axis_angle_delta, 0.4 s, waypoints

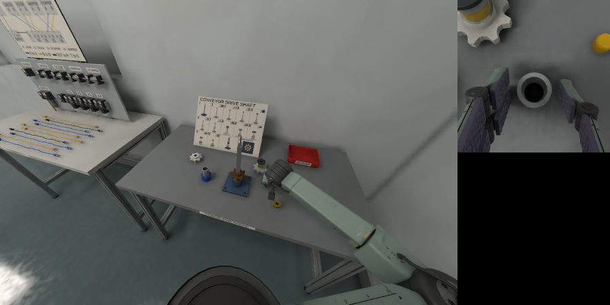R 687 -240 29, 51 -20 -84, -36 -93 0, 52. Base. Camera 241 -6 603, 76 -5 -65, -7 -100 0

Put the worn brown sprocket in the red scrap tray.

position: -5.0 4.0 7.6; gripper: 5.2
base: 0.0 0.0 0.0
